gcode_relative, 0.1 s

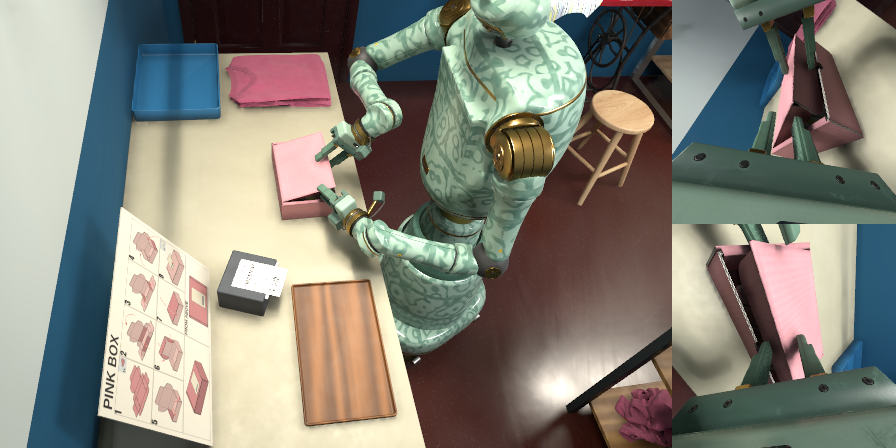R 422 -45 97, 68 3 -73, 73 3 68, 36. L 437 73 100, 50 -85 -17, -32 0 -95, 24. Base. Camera 603 947 1123, -14 -60 -79, -99 11 10

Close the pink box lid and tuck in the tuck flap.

T1 G91 G1 X0.0 Y-0.7 Z0.9 A-0.1 B3.4 C0.5 S34.0
T2 G91 G1 X2.3 Y13.8 Z5.5
